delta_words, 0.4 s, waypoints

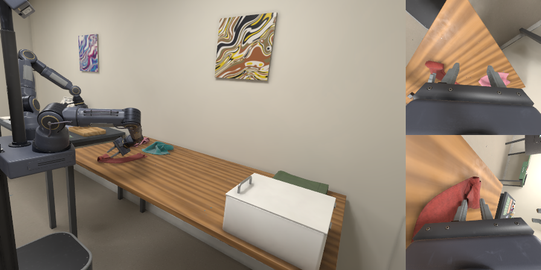R -567 498 1387, -79 61 9, -61 -79 7, 29. L -830 338 1584, 25 97 4, -15 0 99, 66. Base. Camera 550, 2 23 97, 100 -8 0

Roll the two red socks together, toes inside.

R left 4 up 24 tipnear 1 tipright 13 open 8 L right 0 tipaway 0 B500500500
